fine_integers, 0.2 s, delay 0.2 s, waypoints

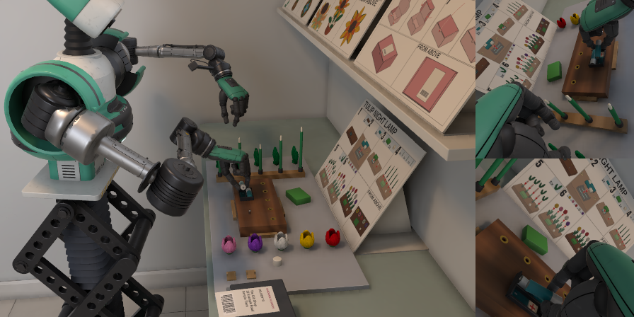R 399 75 86, 29 -13 -95, 95 17 27, 3, tips 15 33 124, 16 57 126, 6 45 63, -10 42 56, -22 41 51. L 355 323 184, -6 -7 -100, -71 70 -1, 12, tips 15 -28 124, 15 -66 125, 6 -44 74, -10 -40 66, -22 -39 60. Base. Camera 456 -1187 723, -5 91 -40, 100 4 -2
39921,7499,8573,18353,21450,1308,285,1487,3339,12430,1584,5720,12573,636,4528,6263,-996,4225,5612,-2176,4145,5068,35496,32330,18354,11840,-28209,632,1210,1492,-2760,12422,1512,-6579,12515,638,-4360,7444,-989,-4000,6606,-2173,-3938,5952,0,0,0

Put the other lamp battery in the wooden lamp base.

39972,7550,8155,18411,21533,1328,0,1615,4530,12072,1804,4586,12191,632,4529,6253,-951,4105,5721,-2083,4013,5187,35538,32233,18454,11933,-28207,589,1233,1474,-2680,12460,1463,-6619,12527,629,-4348,7479,-975,-4069,6594,-2126,-3865,5969,16,-31,0
